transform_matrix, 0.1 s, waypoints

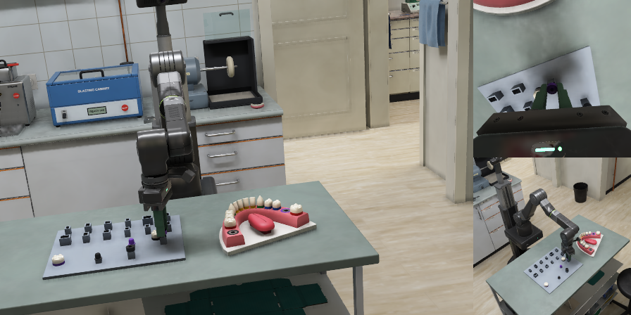R 693 -45 927, 0 0 -100, 97 -23 0, 20. Base. Camera 2191 44 1567, -95 7 -30, 10 99 -8
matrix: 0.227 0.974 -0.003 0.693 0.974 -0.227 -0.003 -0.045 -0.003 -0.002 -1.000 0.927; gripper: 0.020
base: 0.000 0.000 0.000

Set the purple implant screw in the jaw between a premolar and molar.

matrix: 0.227 0.974 -0.007 0.693 0.974 -0.227 -0.004 -0.045 -0.005 -0.006 -1.000 0.938; gripper: 0.000
